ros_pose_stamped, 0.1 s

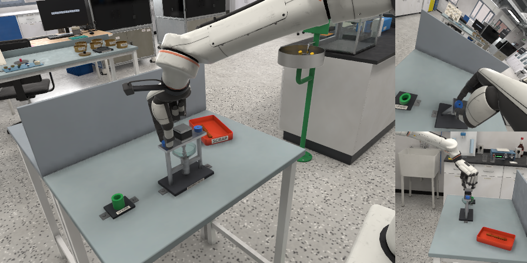R 683 133 170, 1 0 -100, 87 -49 0, 10, tips 16 44 176, 23 86 178, 9 64 89, -14 61 79, -31 60 72. Base. Camera 136 623 574, 58 -67 -47, -77 -63 -5
pose: {position: {x: 0.6832, y: 0.1332, z: 0.1702}, orientation: {x: 0.863, y: 0.506, z: 0.003, w: 0.001}}
gripper: {position: 0.0097}
thumb: {thumb_x: 0.0157, thumb_y: 0.0440, thumb_z: 0.1760}
index: {index_x: 0.0230, index_y: 0.0857, index_z: 0.1784}
middle: {middle_x: 0.0094, middle_y: 0.0642, middle_z: 0.0889}
ring: {ring_x: -0.0143, ring_y: 0.0608, ring_z: 0.0792}
little: {little_x: -0.0314, little_y: 0.0596, little_z: 0.0723}
base: {forward: 0.0000, left: 0.0000, turn_left: 0.000}

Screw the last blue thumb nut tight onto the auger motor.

pose: {position: {x: 0.6827, y: 0.1329, z: 0.1715}, orientation: {x: 0.864, y: 0.504, z: 0.003, w: 0.001}}
gripper: {position: 0.0111}
thumb: {thumb_x: 0.0165, thumb_y: 0.0425, thumb_z: 0.1761}
index: {index_x: 0.0230, index_y: 0.0860, index_z: 0.1783}
middle: {middle_x: 0.0093, middle_y: 0.0636, middle_z: 0.0896}
ring: {ring_x: -0.0145, ring_y: 0.0612, ring_z: 0.0786}
little: {little_x: -0.0309, little_y: 0.0595, little_z: 0.0724}
